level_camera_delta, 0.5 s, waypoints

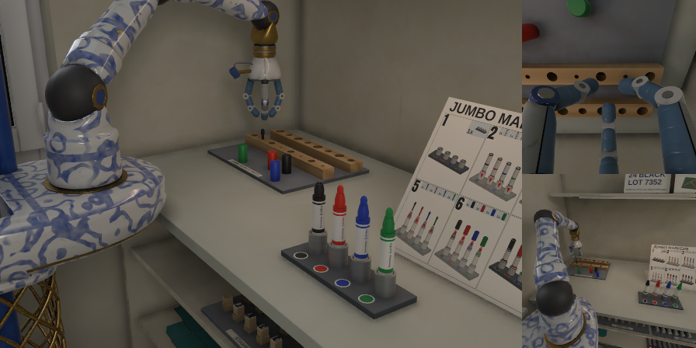R 4 404 1593, -2 100 -1, -4 1 100, 28, tips 0 -22 146, 19 11 146, -19 11 147. Base. Camera 522, 0 34 94, 100 1 0

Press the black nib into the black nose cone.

R495532532501500500501t500500500i500500499m500500500 B500500500
